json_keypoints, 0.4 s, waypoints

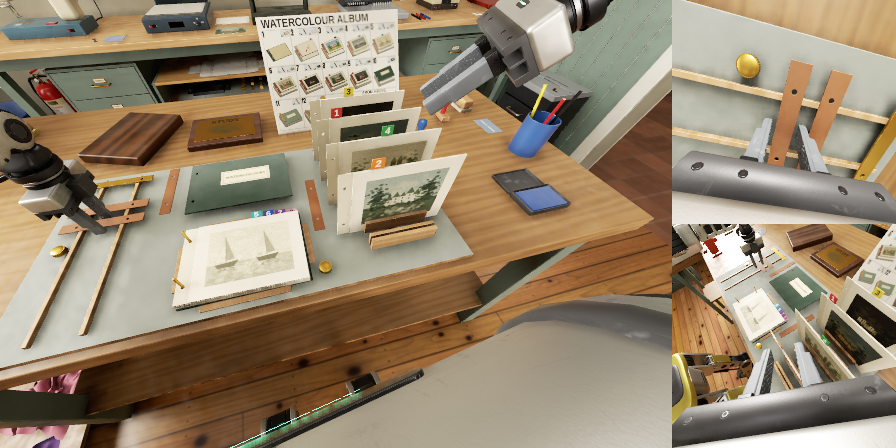R 376 -259 289, 33 63 -70, 88 -47 0, 30. L 591 342 28, 0 0 -100, 99 -10 0, 34. Base. Head -20 52. Camera 111 -26 434, 58 -21 -79, -34 -94 0
{"right": {"points": [336.1, -334.8, 373.6, 353.3, -247.6, 289.2, 397.9, -271.0, 289.0]}, "left": {"points": [591.4, 341.8, 147.9, 617.7, 339.2, 27.8, 564.0, 344.6, 28.1]}, "base": [0.0, 0.0, 0.000], "head": [-0.350, 0.907]}

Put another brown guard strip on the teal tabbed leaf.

{"right": {"points": [336.1, -334.8, 373.6, 353.3, -247.6, 289.2, 397.9, -271.1, 289.0]}, "left": {"points": [591.4, 341.8, 148.0, 600.7, 340.9, 28.0, 580.8, 342.9, 28.1]}}
